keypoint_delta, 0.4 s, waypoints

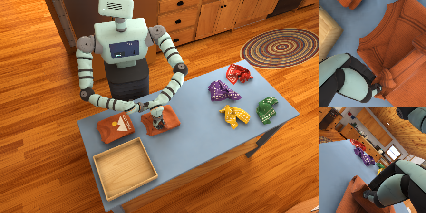R 0 1183 803, 44 87 21, 83 -49 28, 1, tips 13 35 103, 14 49 105, 3 48 105. L 56 1183 676, 65 73 21, 61 -66 44, 1, tips 13 -36 102, 14 -50 104, 3 -49 104. Base. Camera 2098, 2 82 57, 100 -3 0

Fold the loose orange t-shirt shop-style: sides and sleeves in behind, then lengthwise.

R493508497503498502495502499t503522488i503482492m500491495 L490510496501498500507493504t502481490i502516493m501506497 B500500500
